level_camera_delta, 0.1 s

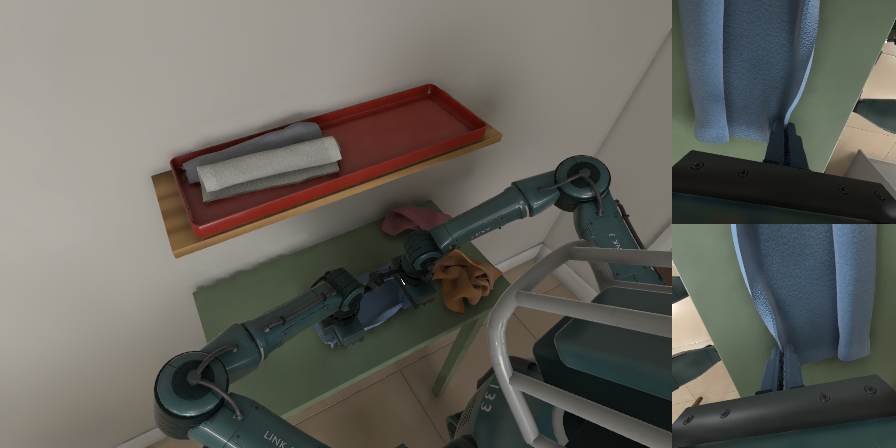R 153 808 477, -2 100 4, -45 -5 89, 4. L 1 810 390, -2 100 4, 44 5 -90, 4. Base. Camera 836, -1 75 67, 100 1 0

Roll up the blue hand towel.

R492476515508500504499 L492477516507500504500
